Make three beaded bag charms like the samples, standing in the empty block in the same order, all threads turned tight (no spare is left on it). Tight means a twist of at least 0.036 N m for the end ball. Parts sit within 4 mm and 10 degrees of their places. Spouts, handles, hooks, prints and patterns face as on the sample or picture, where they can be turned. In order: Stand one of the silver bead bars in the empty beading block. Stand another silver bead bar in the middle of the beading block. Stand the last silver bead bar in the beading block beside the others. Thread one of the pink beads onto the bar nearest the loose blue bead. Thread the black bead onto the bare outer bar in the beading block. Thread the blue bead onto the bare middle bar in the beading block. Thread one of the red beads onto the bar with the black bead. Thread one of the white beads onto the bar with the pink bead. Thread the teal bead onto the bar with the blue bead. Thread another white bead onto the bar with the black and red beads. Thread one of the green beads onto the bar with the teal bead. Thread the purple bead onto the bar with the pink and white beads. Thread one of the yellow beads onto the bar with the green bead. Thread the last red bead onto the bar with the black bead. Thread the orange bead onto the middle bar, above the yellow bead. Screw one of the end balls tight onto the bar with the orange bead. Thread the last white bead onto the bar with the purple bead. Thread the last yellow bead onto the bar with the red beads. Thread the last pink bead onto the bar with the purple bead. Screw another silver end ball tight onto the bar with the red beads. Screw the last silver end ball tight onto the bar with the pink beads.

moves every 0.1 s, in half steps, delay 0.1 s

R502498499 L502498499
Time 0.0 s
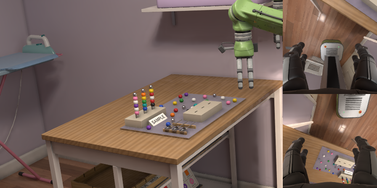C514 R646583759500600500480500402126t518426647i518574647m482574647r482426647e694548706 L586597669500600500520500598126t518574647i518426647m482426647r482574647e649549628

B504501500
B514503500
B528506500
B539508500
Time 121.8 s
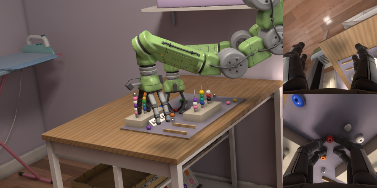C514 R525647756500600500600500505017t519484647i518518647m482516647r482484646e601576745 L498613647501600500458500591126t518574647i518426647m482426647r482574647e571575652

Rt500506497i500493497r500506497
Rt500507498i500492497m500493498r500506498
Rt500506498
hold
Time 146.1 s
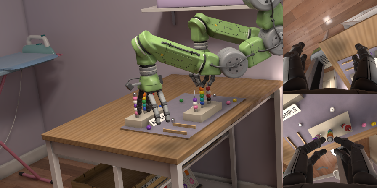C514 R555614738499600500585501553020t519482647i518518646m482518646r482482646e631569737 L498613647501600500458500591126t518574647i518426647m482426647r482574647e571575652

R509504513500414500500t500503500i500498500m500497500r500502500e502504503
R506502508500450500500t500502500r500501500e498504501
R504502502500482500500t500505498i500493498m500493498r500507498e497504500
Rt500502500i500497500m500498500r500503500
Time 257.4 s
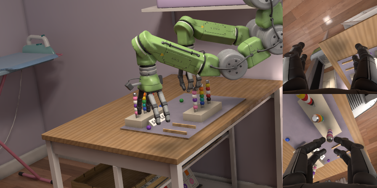C514 R540614728500600501548501412020t518482647i518518646m482518646r482482647e617563734 L498613647501600500458500591126t518574647i518426647m482426647r482574647e571576652

R517498490500380500500e513510498
R520500493500382500500e514514500
R522500499500382500500e516508501
R521500502500382500500e514506502
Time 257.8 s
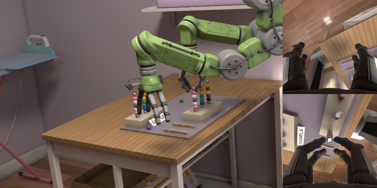C514 R543614726499600500598501480020t518482647i518518646m482518646r482482647e620564733 L498613647501600500458500591126t518574647i518426647m482426647r482574647e570576652

R519500506500380500500e512510503 Le503492500
R517504510500382500500e511514505
R514504512500394500500e510506503
R513504511500414500500t500503500i500498500m500498500r500503500e507504503
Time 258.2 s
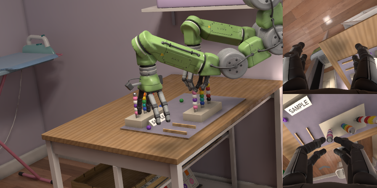C514 R547614726499600499579501561020t518482647i518518646m482518646r482482647e623566734 L498613647501600500458500591126t518574647i518426647m482426647r482574647e571575652

R507502507500448500500t500502499m500497499r500503499e501504502
Rt500506498i500492497m500492497r500508497
Rt500502500i500497500m500497500r500502500
Rt500502499i500497499m500497499r500503499
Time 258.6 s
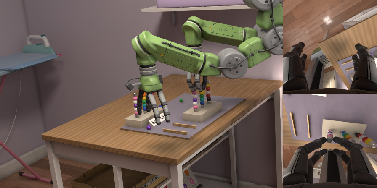C514 R548615728500600499548501588015t518485646i518516646m482515645r482485646e624567734 L498613647501600500458500591126t518574647i518426647m482426647r482574647e571575652

Rt500505498i500493497m500495498r500506498
Rt500506498i500492497m500494498
Rr500506498
hold
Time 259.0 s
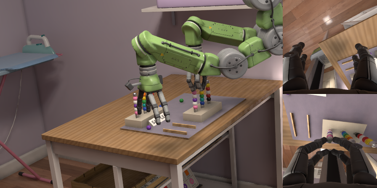C514 R548615728500600499548501588012t518486646i518514645m482509644r482491644e624567734 L498613647501600500458500591126t518574647i518426647m482426647r482574647e571575652

Rt500506498i500492498m500498500
Rr500502500
Ri500491497
hold
R502498499500504500500t500508497i500488496m500495498r500504498
R499500496500534500500t500513495i500481492m500489494r500511495
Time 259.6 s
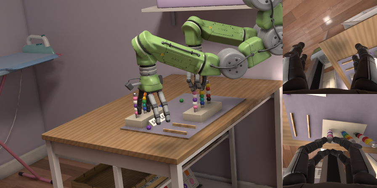C514 R548615728500600499548501588011t518487646i518514646m482507644r482493644e624567734 L498613647501600500458500591126t518574647i518426647m482426647r482574647e571575652

R497500492500566500500t500515494i500479490m500486493r500514493
R493500490500594500500t500515493i500478490m500486493r500514493
R487498489500610500500t500515493
R485498493500618500500
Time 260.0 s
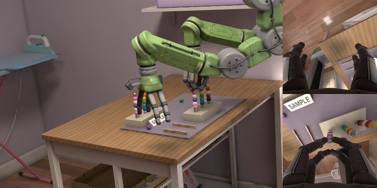C514 R547615726500600500586500552010t518488646i518513646m482506643r482495643e622569734 L498613647501600500458500591126t518574647i518426647m482426647r482574647e571575652

R485500496500618500500
R484500502501618502500
R485500506501618502500
R487500509498618501500
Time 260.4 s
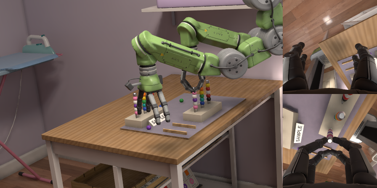C514 R543615726499600501595501469009t518488646i518513646m482506643r482495643e618573733 L498613647501600500458500591126t518574647i518426647m482426647r482574647e571575652

R488498511498618501500
R490500514500618500500e484506504
R494500516500618500500e489500505
R498500518500618500500e495498506
